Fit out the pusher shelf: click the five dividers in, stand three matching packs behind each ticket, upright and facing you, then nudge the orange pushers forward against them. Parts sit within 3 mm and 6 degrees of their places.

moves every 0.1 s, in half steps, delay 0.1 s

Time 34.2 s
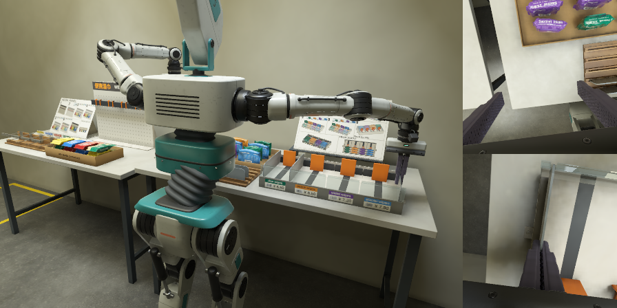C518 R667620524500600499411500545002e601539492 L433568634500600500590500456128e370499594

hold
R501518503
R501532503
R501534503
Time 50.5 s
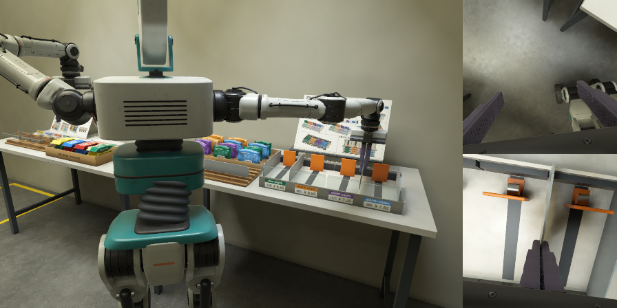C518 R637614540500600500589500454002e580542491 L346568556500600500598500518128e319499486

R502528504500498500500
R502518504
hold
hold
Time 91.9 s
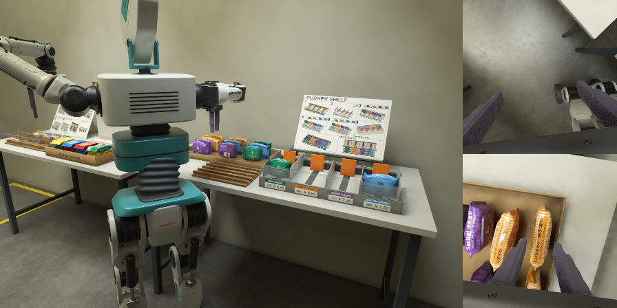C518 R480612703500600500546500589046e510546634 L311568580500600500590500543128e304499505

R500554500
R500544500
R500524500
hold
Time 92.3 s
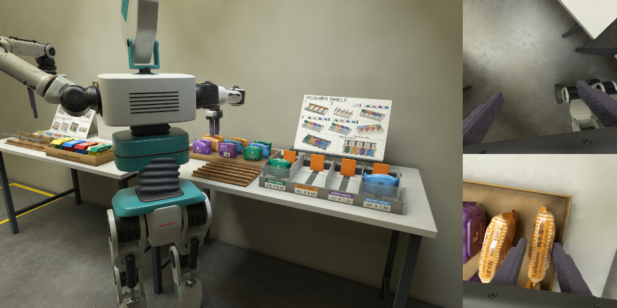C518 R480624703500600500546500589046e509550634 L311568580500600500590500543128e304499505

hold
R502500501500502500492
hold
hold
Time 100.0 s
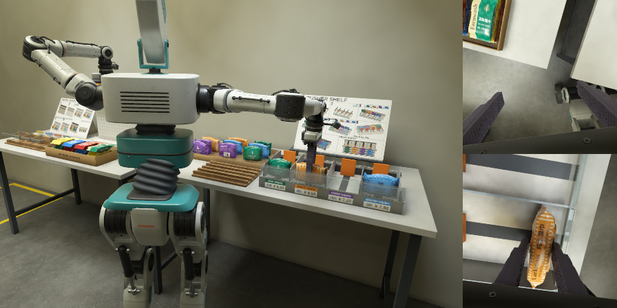C518 R584616544500600500455500411040e545539481 L352568631500600500600500494128e309499569

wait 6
R499502502
hold
hold
hold
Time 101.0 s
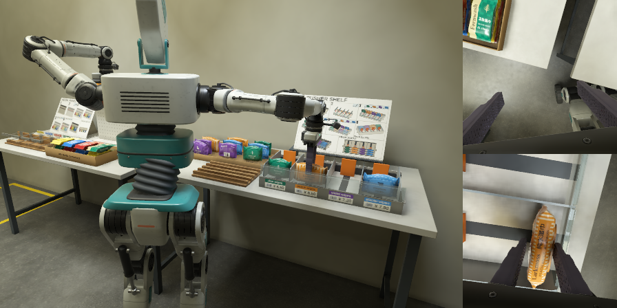C518 R584616544500600500455500411046e545539481 L352568631500600500600500494128e309499569

R500472500
R498444503500498500500
R478430520500486500500e502490504
R457432542500470500500e510494511
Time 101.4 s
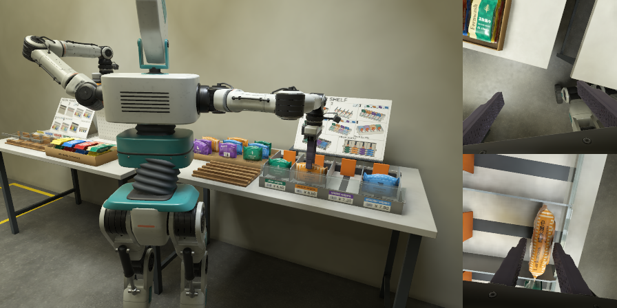C518 R583608545500600500457500410046e545537480 L352568631500600500600500494128e309499569

R438458562500454500500e521498523
R423486574499442502500e531500533
R417500580499438502500e540504549
R414504581499440502500e543504555
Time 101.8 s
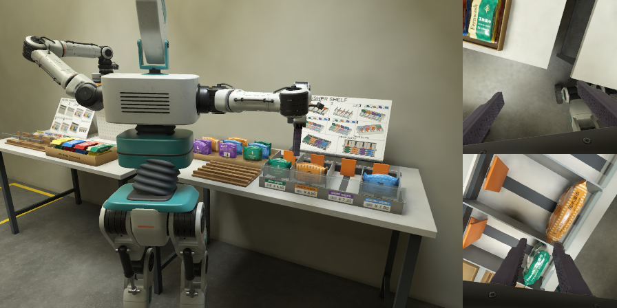C518 R569600559500600500492500400046e549536485 L352568631500600500600500494128e309499569

R416504582502440501500e545504568
R416504582502440501500e546508581
R416502582502440501500e545510590
R415502579502440501500
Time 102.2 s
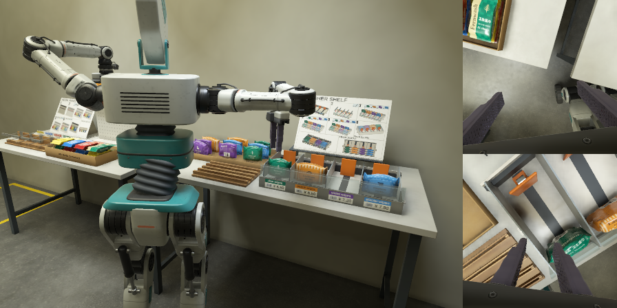C518 R550601577501600500538499407046e559538500 L352568631500600500600500494128e309499569

R417502580502438501500
R417502580499440502500
R417502580499440502500
R417502580502440501500
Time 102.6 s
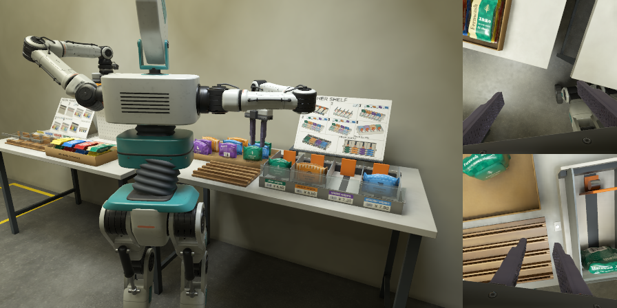C518 R531601594500600499575499434046e566540525 L352568631500600500600500494128e309499569

R417502580502440501500
R416502582502440501500e482506628
R416502582502440501500e469502622
R416500582502440501500e459508616
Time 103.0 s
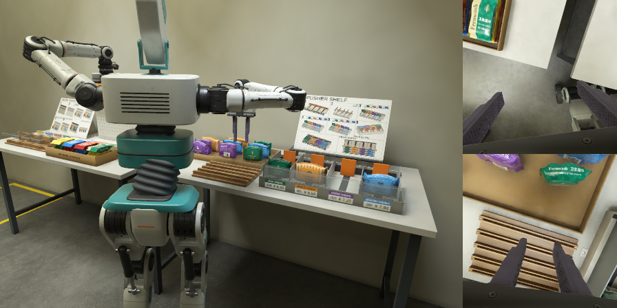C518 R513602612501600499597499475046e565543555 L352568631500600500600500494128e309499569

R415502579502440501500e447512611
R415502579502440501500e441508602
R416502582502438501500e434500595
R416502582502438501500
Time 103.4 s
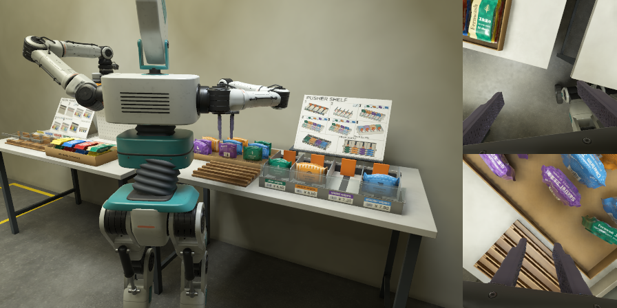C518 R494602629500600499598500521046e553544580 L352568631500600500600500494128e309499569

R417502580502440501500
R417504580502440501500
R420504580502442501500
R426508574502446501500
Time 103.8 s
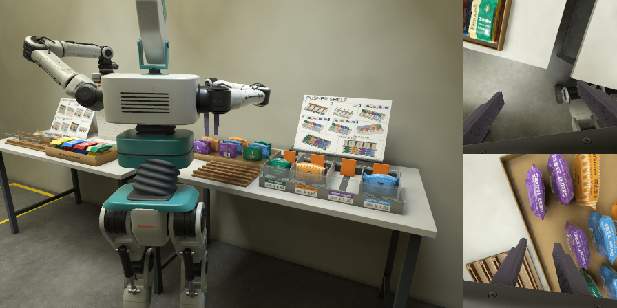C518 R475603647501600499578500563046e535544598 L352568631500600500600500494128e309499569

R447518554503460502500
R471526531503478502500
R489520514502492501500
hold
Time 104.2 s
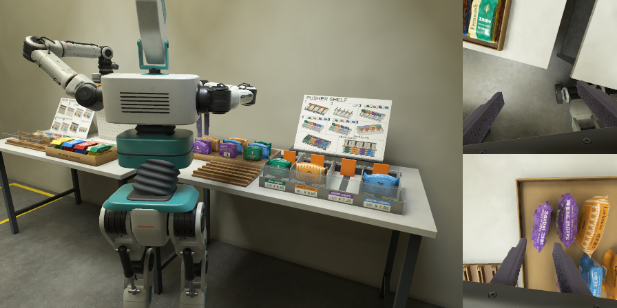C518 R465607657500600499559501581046e521545606 L352568631500600500600500494128e309499569

R500500500502500501500
hold
hold
R501524503
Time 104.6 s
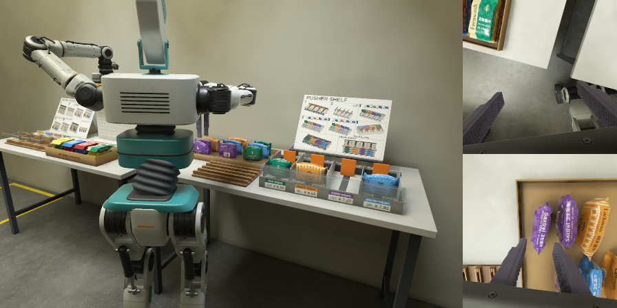C518 R465607657500600500559500581046e520545606 L352568631500600500600500494128e309499569

R501546503500502500500
R500558500
R500558500
R500552500
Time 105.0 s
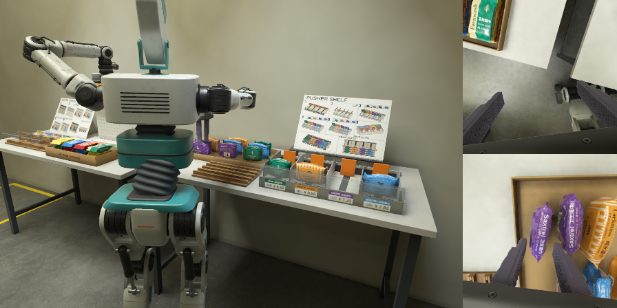C518 R465617657500600500560500580046e520549606 L352568631500600500600500494128e309499569

R500544500
R500524500
hold
hold
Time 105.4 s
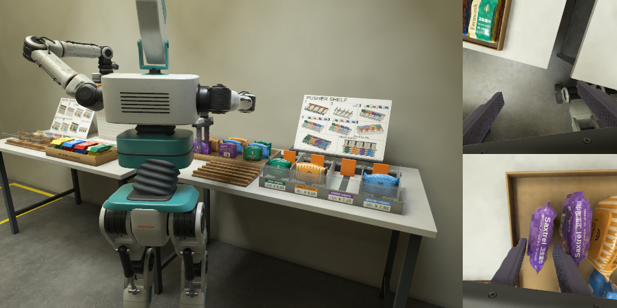C518 R465625657500600500559500580046e520554605 L352568631500600500600500494128e309499569

R500500500
hold
R500500500500500500492
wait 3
R500500500500500500497
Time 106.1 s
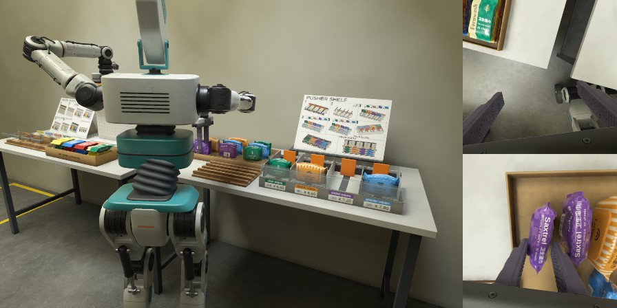C518 R465625657500600500560500580040e520554605 L352568631500600500600500494128e309499569

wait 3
R500472500
R500442500
R499408502
R501390498
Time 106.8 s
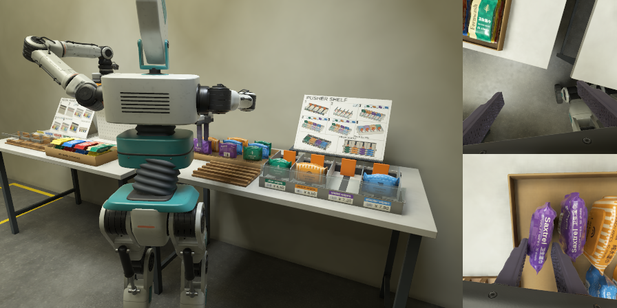C518 R465619657500600500560500580040e520551606 L352568631500600500600500494128e309499569

R511384490
R525394478
R555432454500498500500
R581472430
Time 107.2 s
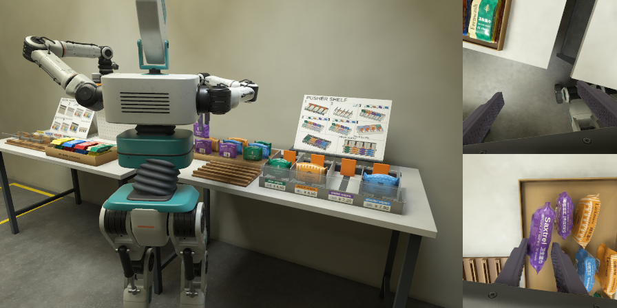C518 R468595655500600500560500580040e523540605 L352568631500600500600500494128e309499569

R592492421498498499500
R593498419498496499500
R591500418497496501500
R591502418497498501500
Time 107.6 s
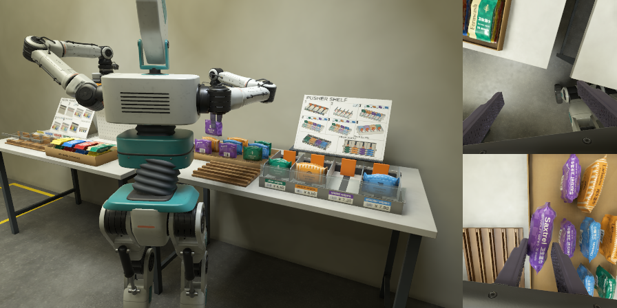C518 R487591639500600501558499582040e543540591 L352568631500600500600500494128e309499569

R593502419498498499500
R594500417498496499500
R593500419
R593500419497498501500
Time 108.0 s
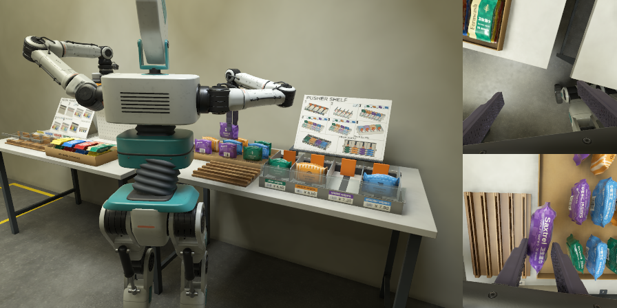C518 R507591621500600501556499583040e559541569 L352568631500600500600500494128e309499569

R593500419497496501500
R591498418498496499500
R593498419
R593498419498498499500
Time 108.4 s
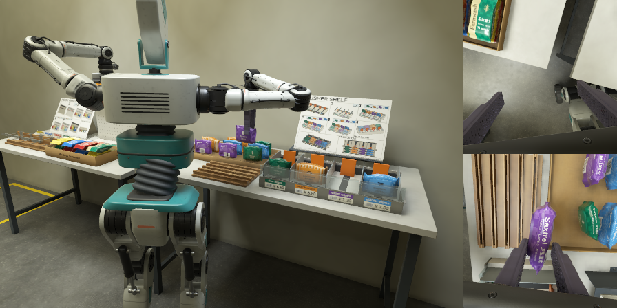C518 R527590604500600501554500584040e567540542 L352568631500600500600500494128e309499569

R593500419498496499500e488498379
R592500421e479504390
R592498421500498500500
R590498420500496500500
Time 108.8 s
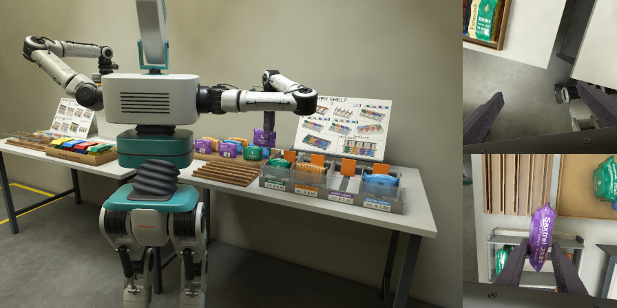C518 R548590586500600500552500585040e564540514 L352568631500600500600500494128e309499569

R590498420498496499500e462484417
R592498421e462472429
R592496421498496499500e463470442
R592496421
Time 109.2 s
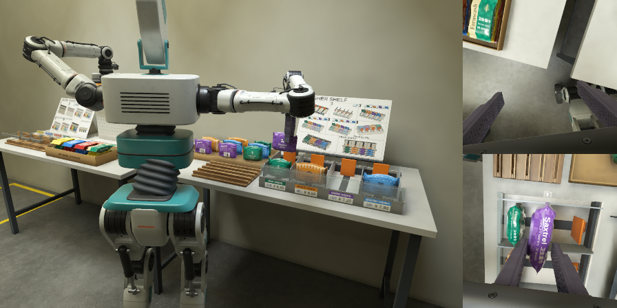C518 R568590568499600500550500587040e556537496 L352568631500600500600500494128e309499569

R592498421499496497500
R592498421
R593498419
R592498421500496500500e498506496
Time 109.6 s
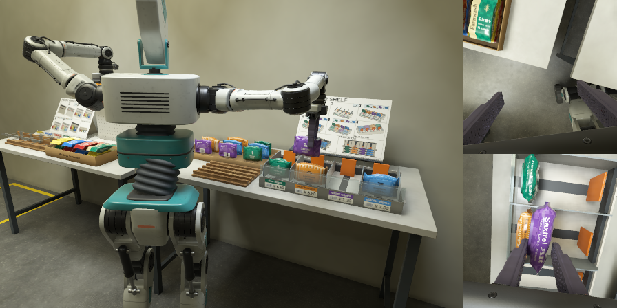C518 R589590551500600500548500588040e550534487 L352568631500600500600500494128e309499569

R590500424
R584500430499496497500
R565498444
R545498462
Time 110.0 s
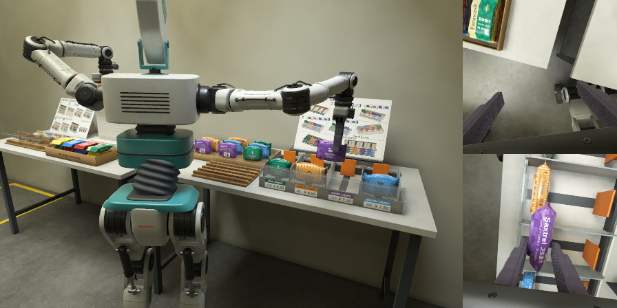C518 R608590534499600501546500589040e550534487 L352568631500600500600500494128e309499569

R524500484
R507500497
hold
hold
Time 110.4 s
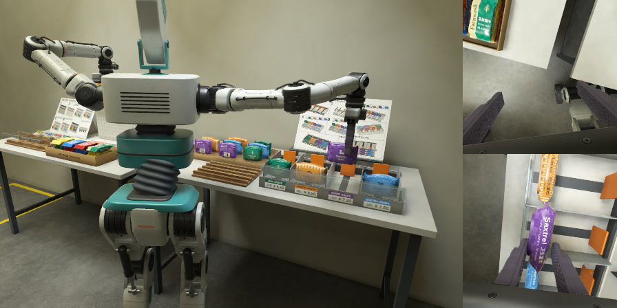C518 R614590529500600500545500589040e551533489 L352568631500600500600500494128e309499569

R519512493
R533522485
R524516489
R507504497
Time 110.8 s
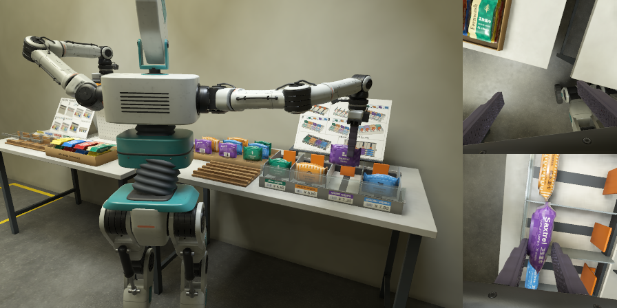C518 R618592527500600500545500589040e553534491 L352568631500600500600500494128e309499569

hold
hold
R500522500
R500546500e504520500
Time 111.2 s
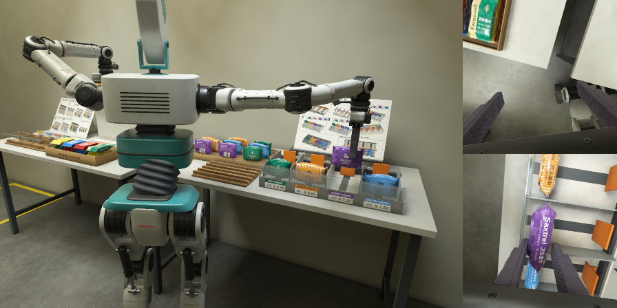C518 R619593527500600500545500589040e553534491 L352568631500600500600500494128e309499569

R502560501
R502564501
R497560501
R497552501
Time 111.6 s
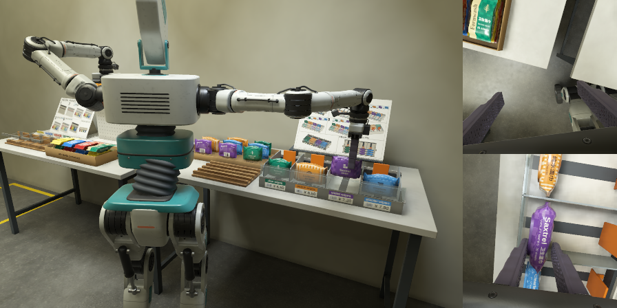C518 R619605527500600500545500589040e553538490 L352568631500600500600500494128e309499569

R500542500
R500534500
R500518500
R500504500
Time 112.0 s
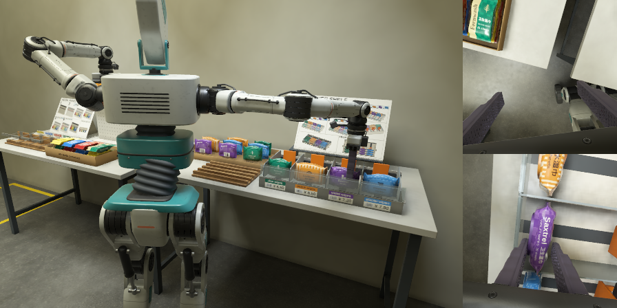C518 R619615527500600500545500589040e553540490 L352568631500600500600500494128e309499569

hold
hold
R500502500499500502510
R500502500500500500506
hold
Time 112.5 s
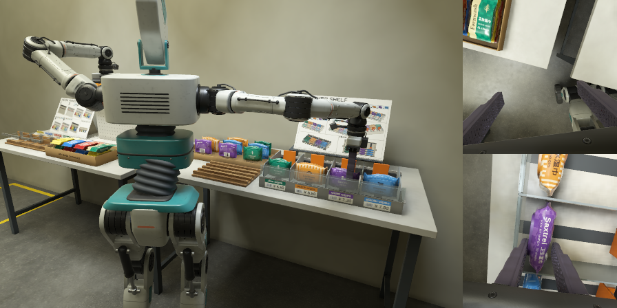C518 R619616527500600500545500589040e553541491 L352568631500600500600500494128e309499569

hold
hold
hold
hold
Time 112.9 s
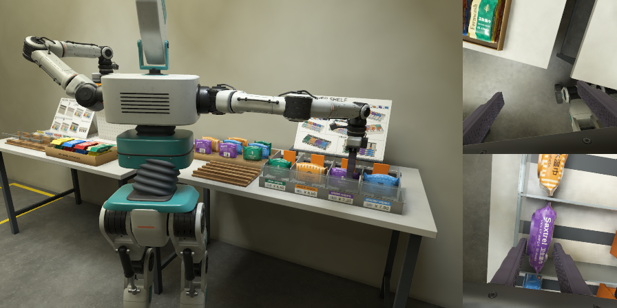C518 R619616527500600500545500589046e553541491 L352568631500600500600500494128e309499569

hold
R500472500e501502498
R498442503
R479428522
R456432548
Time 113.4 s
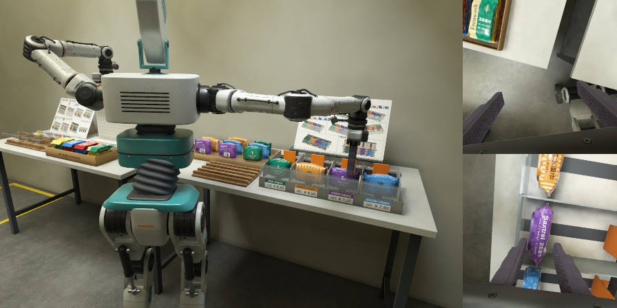C518 R618608527500600500545500589046e553540490 L352568631500600500600500494128e309499569

R434458572
R421488585e500498500
R418502590501500503500e504508505
R416504594
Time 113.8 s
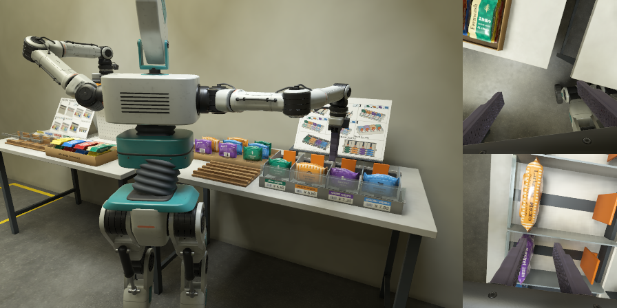C518 R603600543501600499545500589046e551537489 L352568631500600500600500494128e309499569

R416504594
R416502594
R416502594e527508543
R416502594
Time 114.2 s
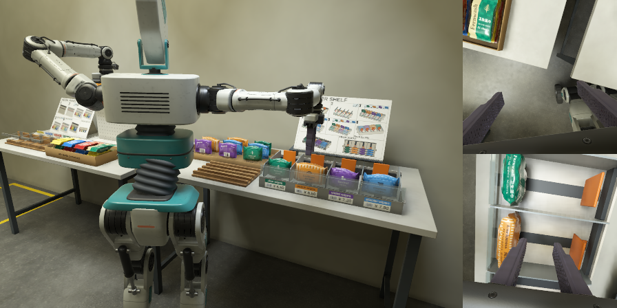C518 R585601564500600500545500589046e555536493 L352568631500600500600500494128e309499569

R416502594
R415502591
R417502592
R417502592
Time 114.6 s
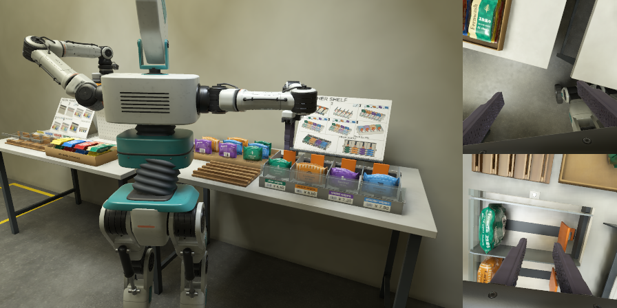C518 R566601584500600500545500589046e562538507 L352568631500600500600500494128e309499569

R417504592
R416502594
R416502594
R417502592
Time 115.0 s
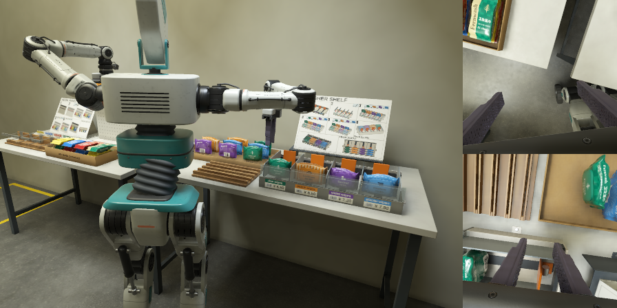C518 R547602604500600500545500589046e567540529 L352568631500600500600500494128e309499569

R418502590
R417502592e479508617
R416502594e470500616
R416502594e458502613
